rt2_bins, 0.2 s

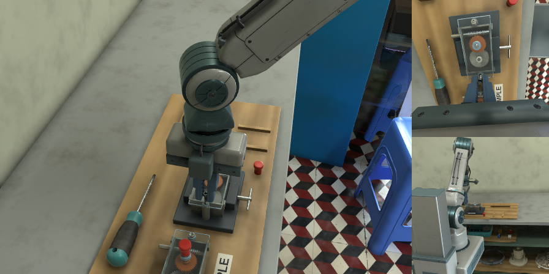R 574 113 908, 2 1 -100, -99 -11 -3, 8. Camera 414 541 1438, 26 -70 -67, -94 -34 -1

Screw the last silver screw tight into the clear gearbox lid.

0 129 128 125 128 128 128 255
